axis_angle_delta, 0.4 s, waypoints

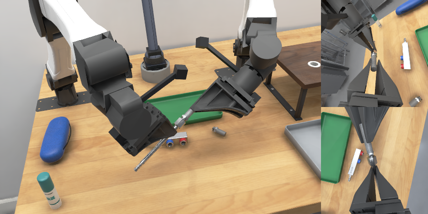R 419 -34 117, -11 44 -89, 92 39 7, 8. L 389 27 146, 38 -81 -45, -70 7 -71, 17. Camera 910 -123 565, -79 11 -61, 19 98 -7

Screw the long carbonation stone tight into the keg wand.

right position: -0.1 0.0 0.0; rotation: -0.27 0.54 0.80 0.3; gripper: 0.4
left position: -0.1 0.0 0.2; rotation: 0.35 -0.85 -0.39 6.6; gripper: 1.1
